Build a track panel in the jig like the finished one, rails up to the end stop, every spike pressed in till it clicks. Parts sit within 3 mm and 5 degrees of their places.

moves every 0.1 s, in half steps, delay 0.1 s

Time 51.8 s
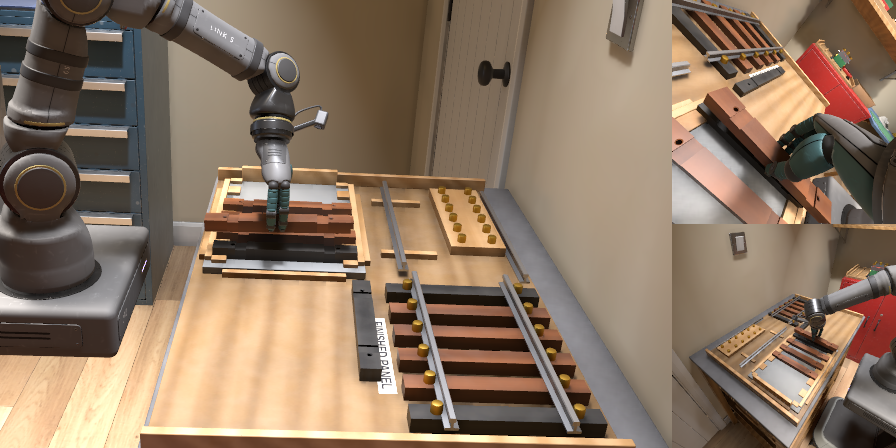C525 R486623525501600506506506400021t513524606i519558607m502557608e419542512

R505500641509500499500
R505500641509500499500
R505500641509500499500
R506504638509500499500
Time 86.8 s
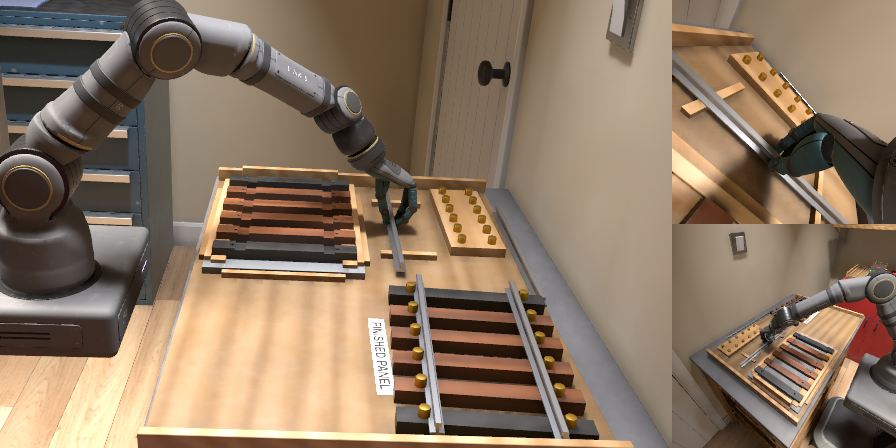C525 R532636553500600500600500502004t512530605i518546606m504548605e446556510

Rt502517494i499493496m500496499
Rt502517494i499492496
R502502499
Rm500496499
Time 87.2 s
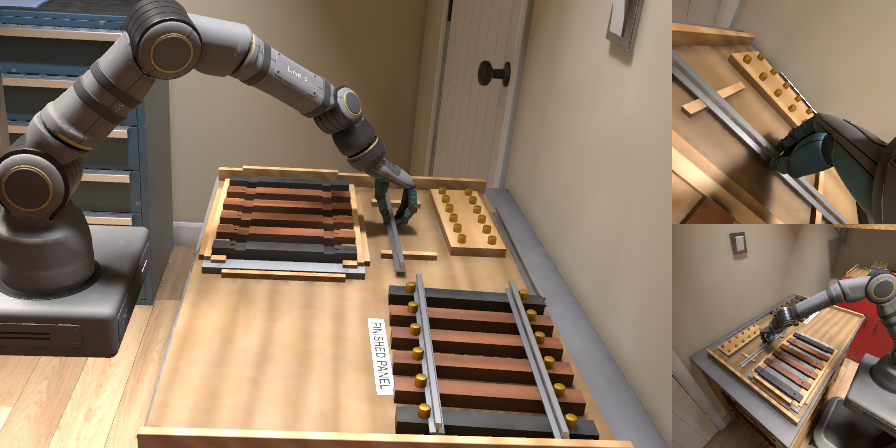C525 R532636553500600500600500502002t512532605i517547605m504548605e446556510

hold
R501500497
R501488497
R499470498
R496446498501500502500
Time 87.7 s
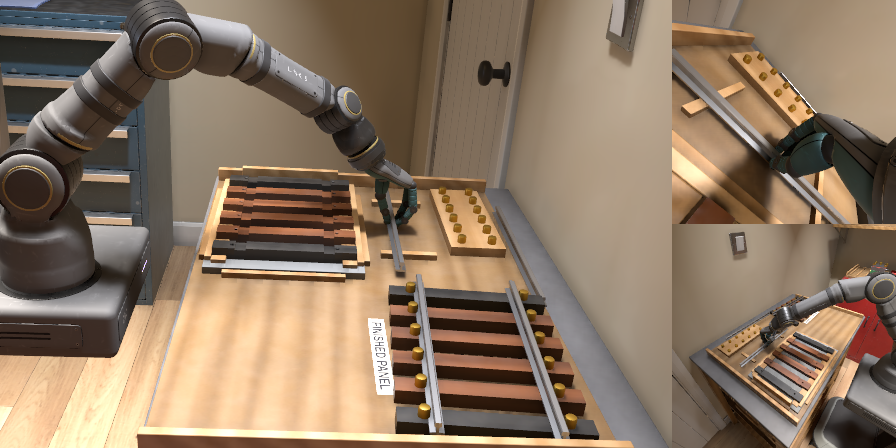C525 R532635553500600500600500502002t513533605i517547605m503548605e445556510

R486426497500500504500
R466424495499498510500
R444434493499498517500t501514495i500490496m500495498
R425460490500498523500
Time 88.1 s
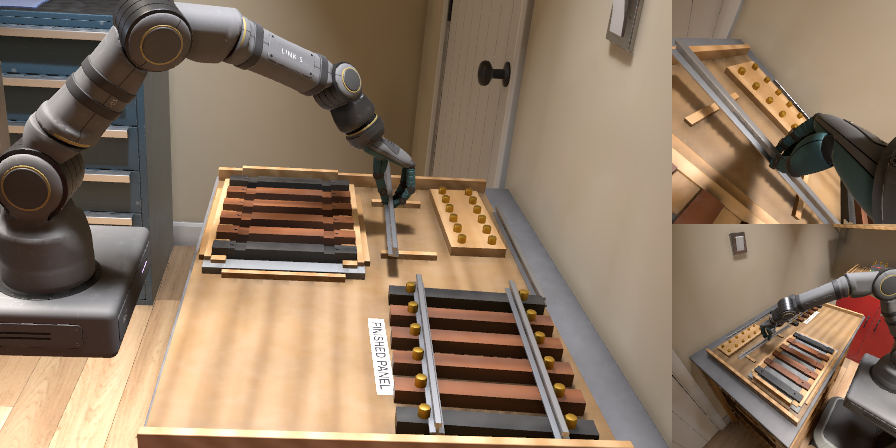C525 R527624552495600500600505502002t513533605i517548605m503548605e441552508

R414484490501500528500
R413504489501500528500e467478481
R415514489500500526500
R427516489499500524500
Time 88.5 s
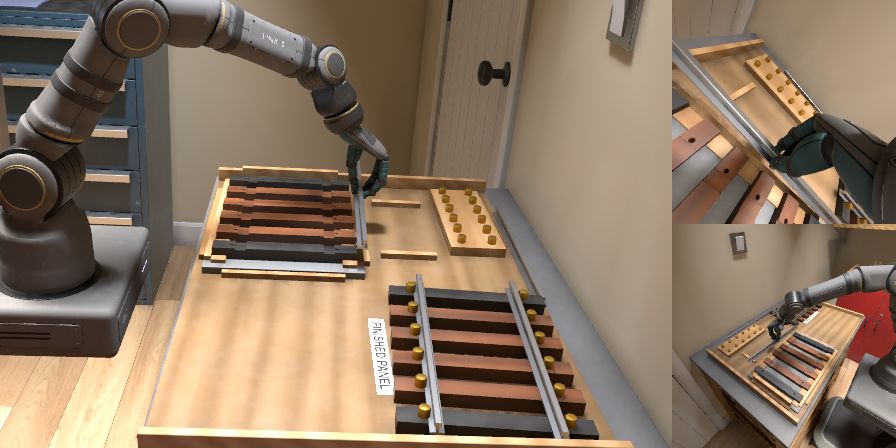C525 R513623551481598500598519502002t513533605i518547605m503548606e435548505

R438516492498500520500
R454512494498500515500
R469508496499500510500
R482504497
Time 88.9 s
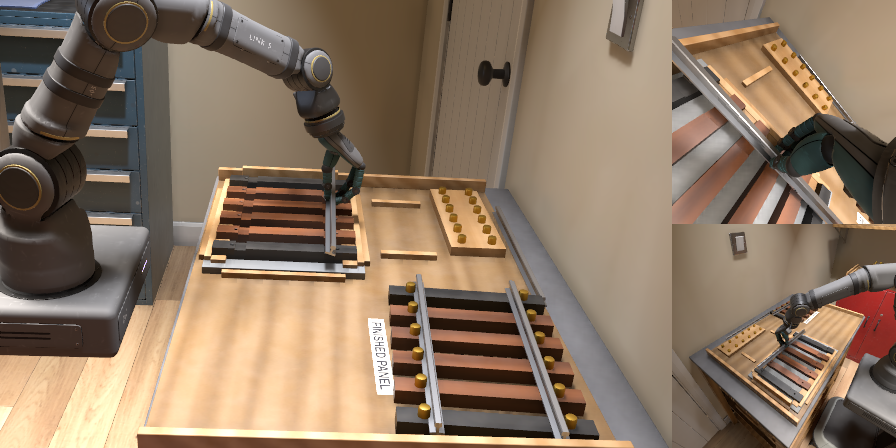C525 R504625550472596499596528502002t513533605i518547605m503548606e432546504

hold
R497500499501500502500
Rm501494497
hold
hold
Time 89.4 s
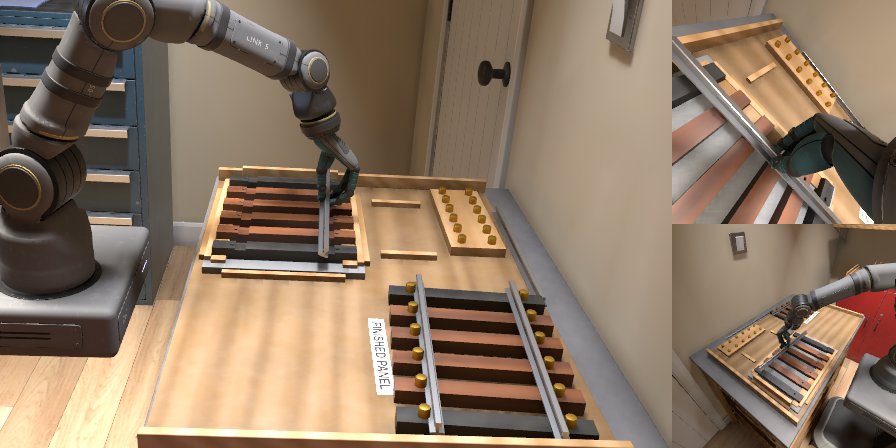C525 R503626550471596499596529502002t513533605i518547605m503548606e432546504

hold
R501506502489498497500
R501514506481496496500
R501520509481496496500
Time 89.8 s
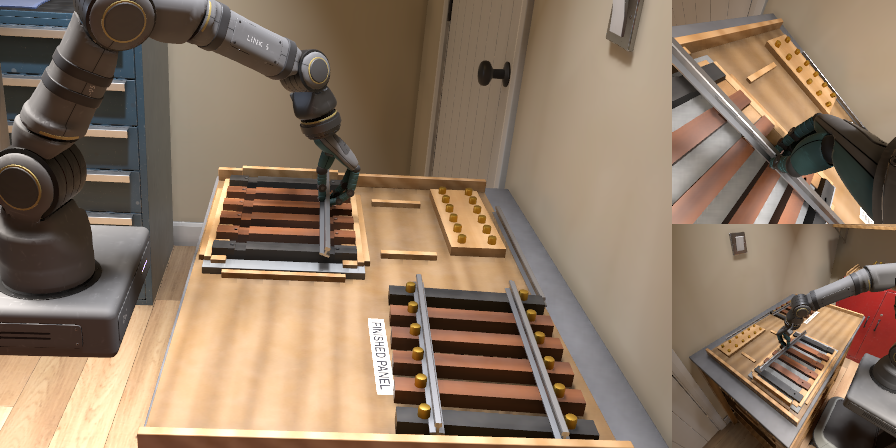C525 R503626550471596497596529502002t513533605i518547605m504548606e432547505

R503520508
R500518504
R501514502
R503508501501500497500
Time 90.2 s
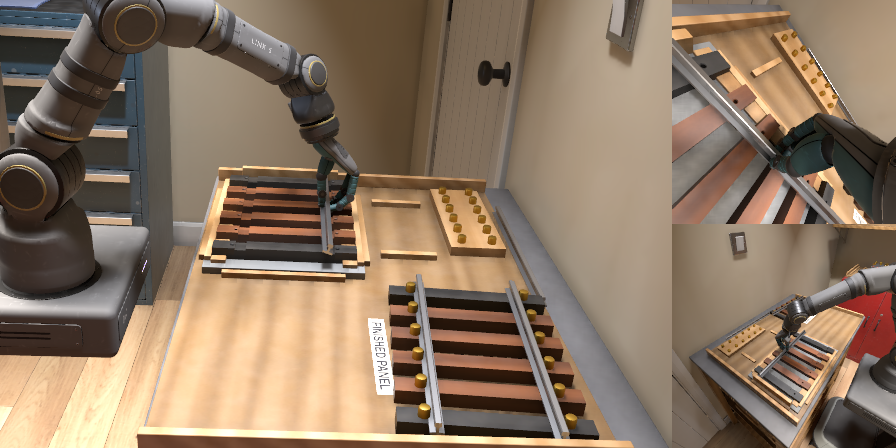C525 R504630551473596490596527501002t513533605i518547605m504548605e435548507

R504504500502500492500
R507500500501500483500
R504500500501500476500
R502502499500500469500
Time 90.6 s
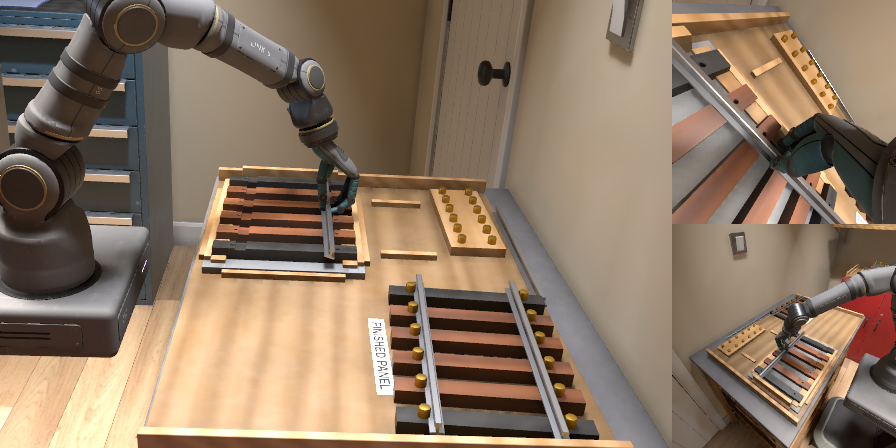C525 R504631551478597490598522501002t513533605i518547605m504548605e433547508

R497502499501500464500
R493502500500500462500
R490504504501500464500
R492502505501500476500
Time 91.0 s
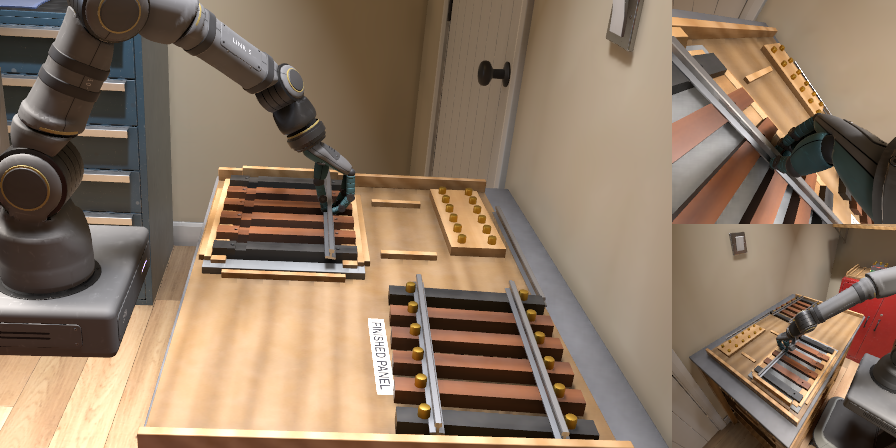C525 R505631551498600490600502501002t513532605i518547605m504548605e426544510

R494502509
hold
R499502506
hold
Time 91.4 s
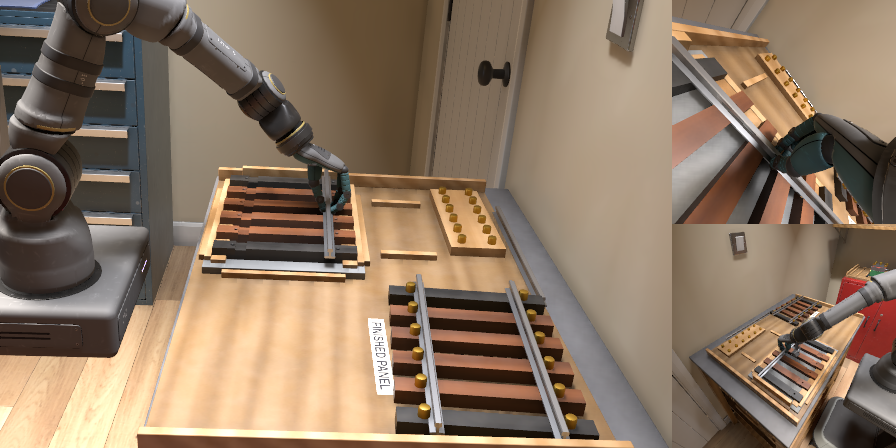C525 R504631552506599491600494501002t512533605i518547605m504548605e425544510

hold
R499500503500498500500
hold
hold
hold
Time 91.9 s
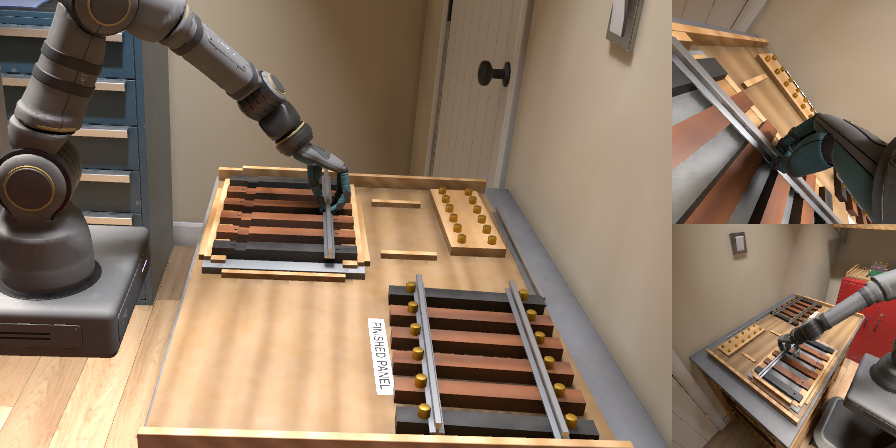C525 R504631552506599491600494501002t512533605i518547605m504548605e424544511

R498502501t501507498i499495499m500497499
R500502500t499500500i500499500m500499500
Rt500499500i500501500m500501500
Rt500498500i500502500m500502500
R499502498t500498500i500503500m500503500
Rt501497500i500503500m500503500
Rt501489500i500510500m500508500
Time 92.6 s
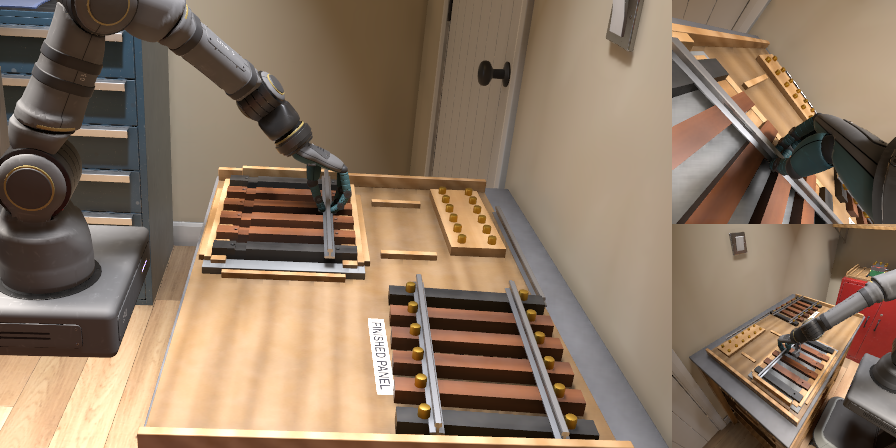C525 R504631552506599491600494502008t512530605i518550605m504552606e424544510

Rt501485499i500514499m500509500
Rt501489499i500513499m500506500
Rt500496500i500504500
R502498499i500498501
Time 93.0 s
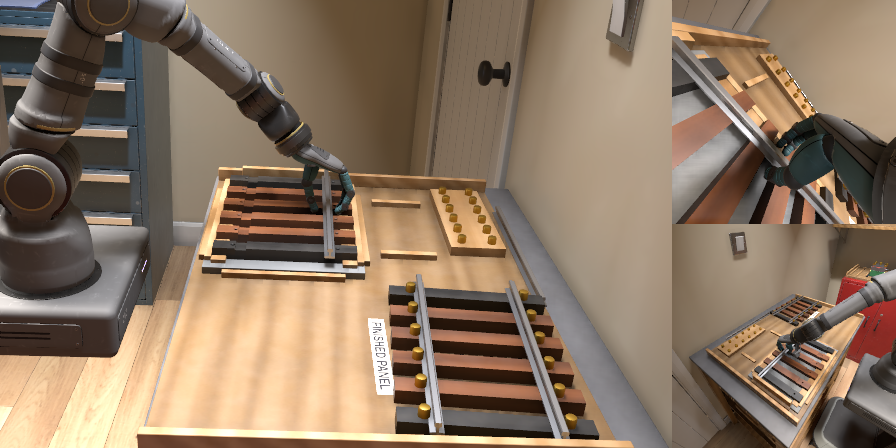C525 R504632552506599491600494502030t513518605i518562605m504559606e424544510

Rt500502500
R502486499
R502466499
R521452492501500497500
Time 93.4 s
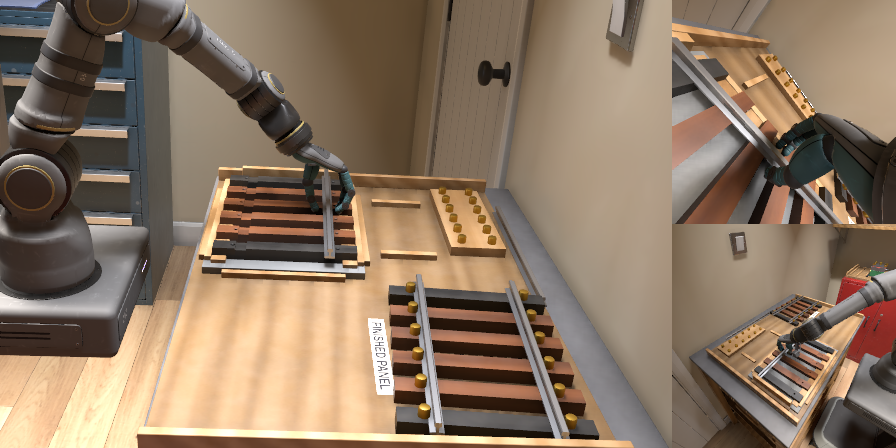C525 R504630552506599491600494502026t513520604i518559606m504559606e423543510

R558448483503500493500
R597458470504500491500
R625474462504500488500
R639490458505500485500
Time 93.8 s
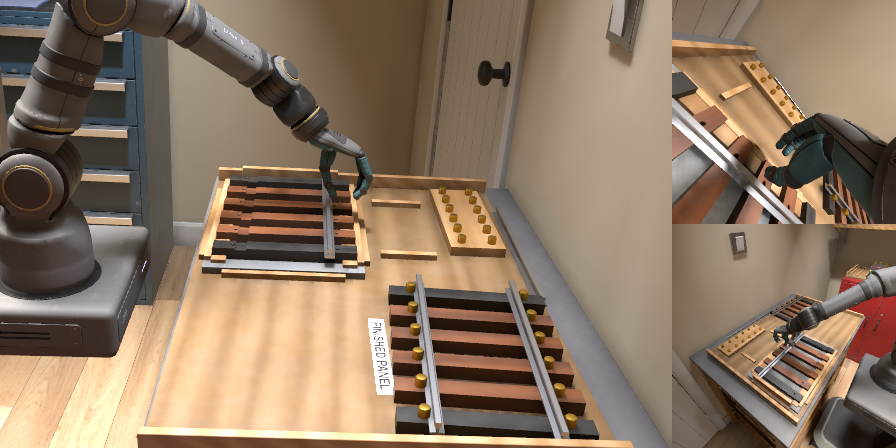C525 R516623549510599492599490502026t513520604i518559606m504559606e427544509

R642502456506500482500
R645510457506500482500e587552488
R644514455506500482500
R644520455506500482500
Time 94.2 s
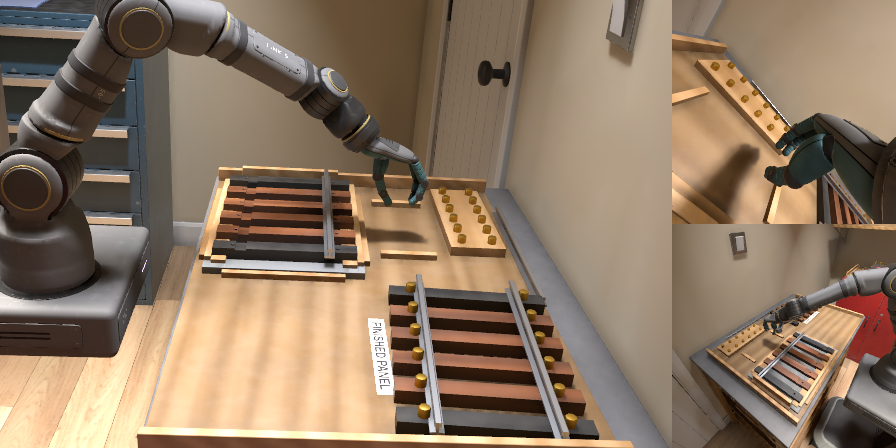C525 R539623542518598495598482501026t513520604i518559606m504559606e441552507

R643522458506498482500
R643526458506498482500
R642528459506498482500
R634528461505498485500
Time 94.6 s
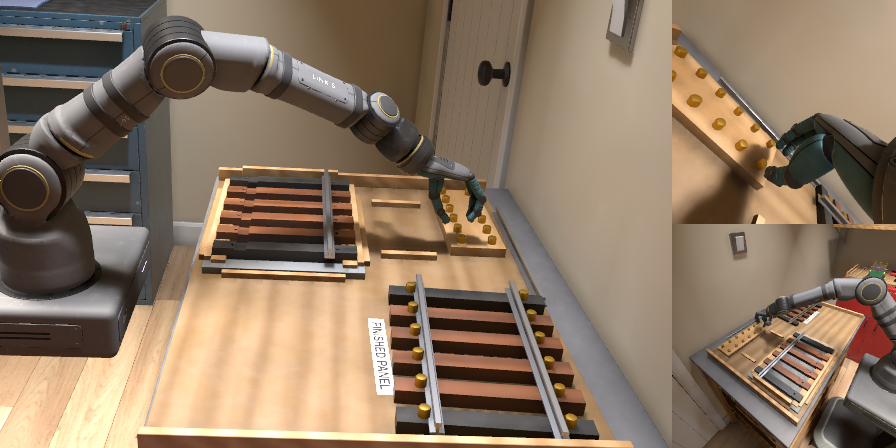C525 R562627536527596498596473501026t513520604i518559606m504559606e455566506

R618526466505500485500
R595522471504500488500
R569516478503500489500
R544510484
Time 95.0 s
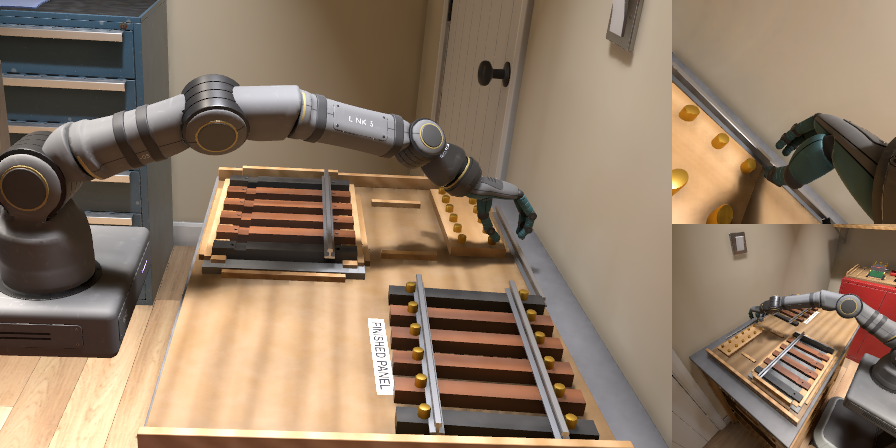C525 R579631531533594500594467501026t513520604i518559606m504559606e464584506

hold
hold
hold
hold
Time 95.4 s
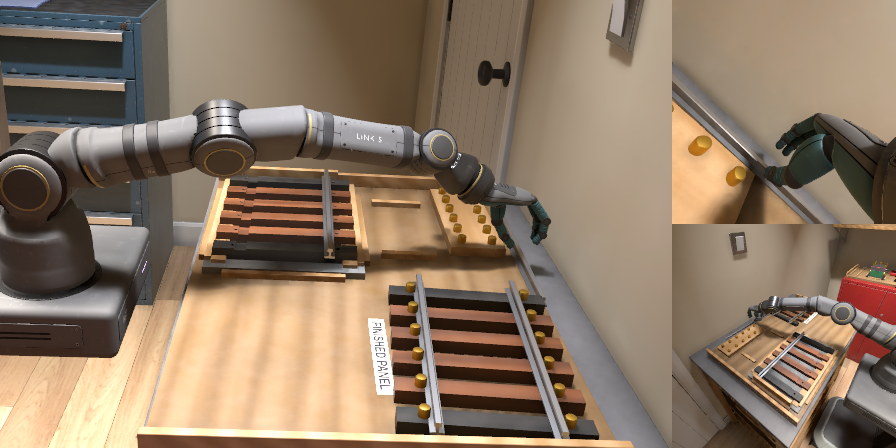C525 R582632530534594500594466501026t513520604i518559606m504559606e466589507

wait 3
R499512498t500504500i500493500m500494500
R501526497
R501534497t500504500i500493499
R501532497t500504500i500493499m500494499
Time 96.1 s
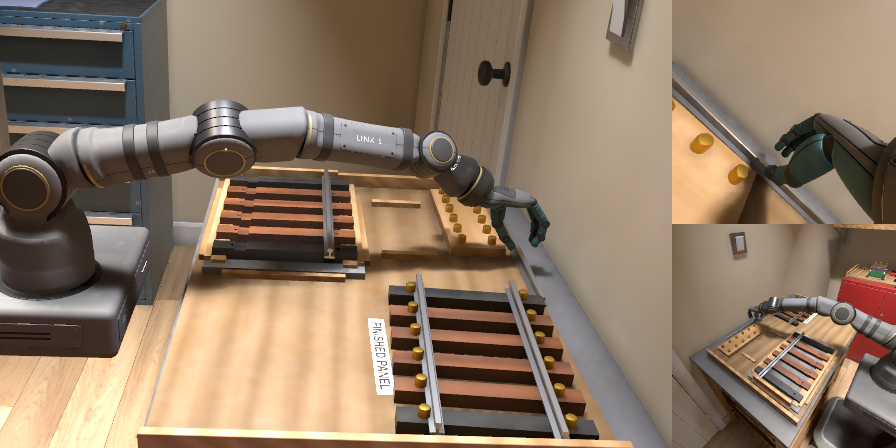C525 R582635530534594500594466501017t513523604i518552606m504553606e466590507

R499520498t500504500i500494500m500494500
R499512498t500504500
R499506498t500504500i500495500m500495500
Rt500504500i500499499
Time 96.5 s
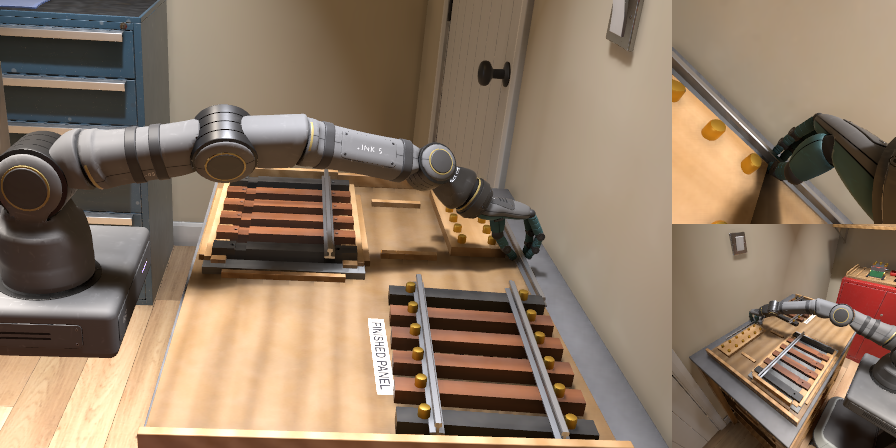C525 R582637530535594500594465501008t513527604i518548606m504548606e466591507

R499502498t500504500m500500499
R500504500
Rt500504499i499494499m500497499
Rt501507497i499490497m500494498
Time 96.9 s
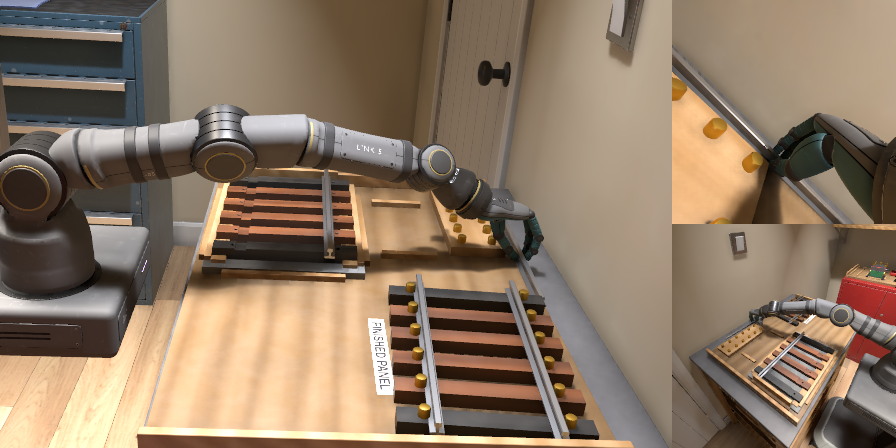C525 R582638530535594500594465501006t513530605i518549605m504549605e466591508

Rt501511496i499487496m500492497
hold
Rt501512496m500495498
R499502498
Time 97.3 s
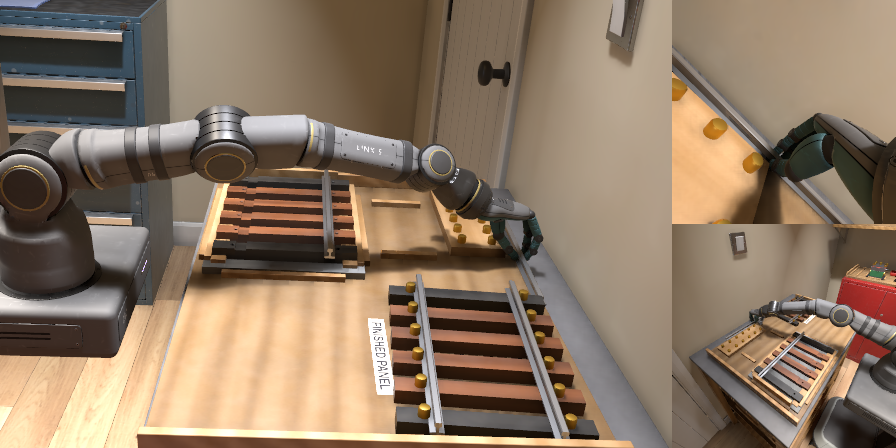C525 R582638530535594500594465501003t513530604i518545606m503546605e466591508

R499492498
R498480501
R498472501
R497468502
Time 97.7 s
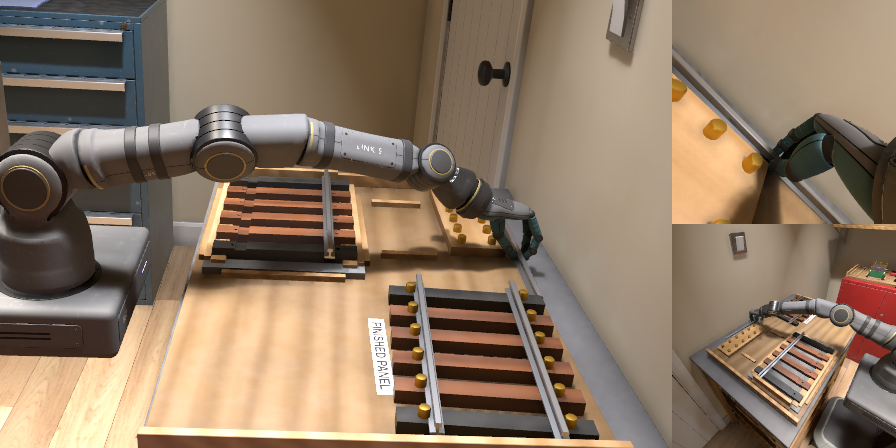C525 R582637530534594500594466501003t513529604i518545605m503546605e466590507

hold
R497484499
hold
hold
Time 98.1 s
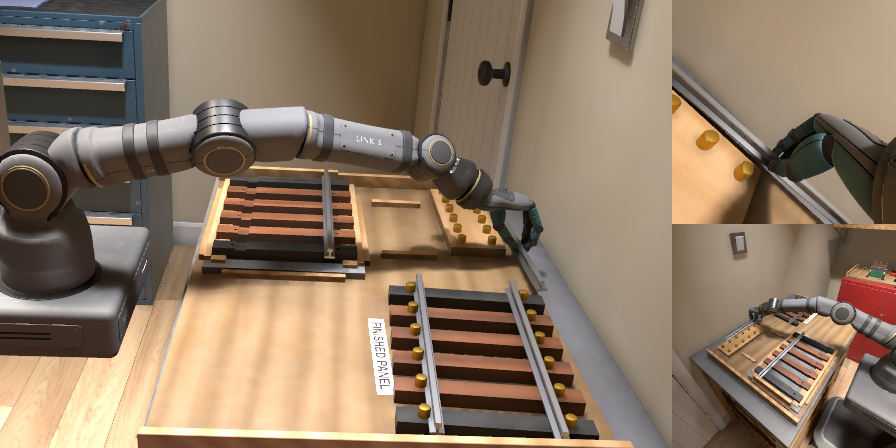C525 R582633530534594500594466501003t513529604i518545605m503546605e465589507

hold
hold
R500496500
hold
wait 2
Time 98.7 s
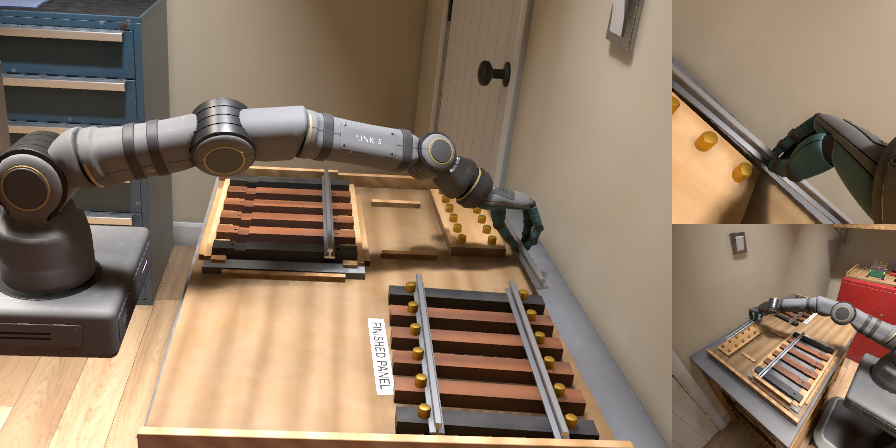C525 R582633531534594500594466501003t513529604i518545605m503546605e466589507

R495496484498502501500
R492496472497502499500
R489496460496502500500
R486498459494502499500
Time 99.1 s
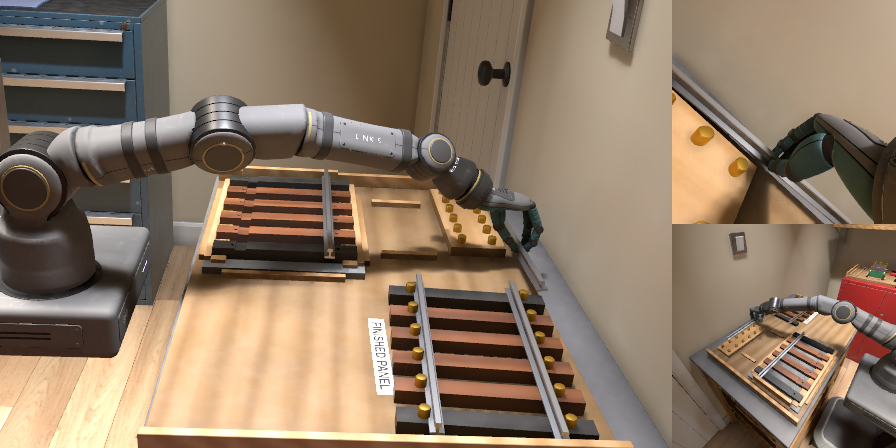C525 R581633527534594499594466501003t513529604i518545605m503546605e465586506

R489504467496502500500
R492508476
hold
hold
